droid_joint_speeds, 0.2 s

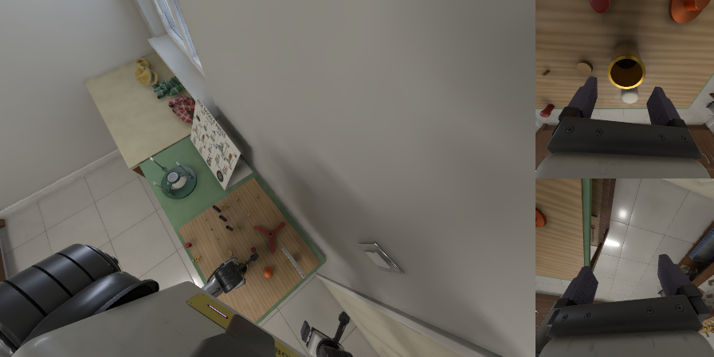R joints -58 15 -6 137 3 -78 15, 50 -250 203, 0 0 -100, 0 -100 0, 94. L joints -43 3 -25 115 -15 -75 -11, 80 105 110, 0 0 -100, -59 -81 0, 78. Torso joints 616. Base. Head 27 68. Camera 211 26 959, 33 17 -93, 46 -89 0

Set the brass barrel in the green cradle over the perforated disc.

[0.00, 0.00, 0.00, 0.00, 0.00, 0.00, 0.00, 0.00, 0.20, -0.11, 0.01, -0.30, 0.00, 0.08, 0.04, 0.17, 0.000, 0.000, 0.000, 0.00, 0.00, 0.00]
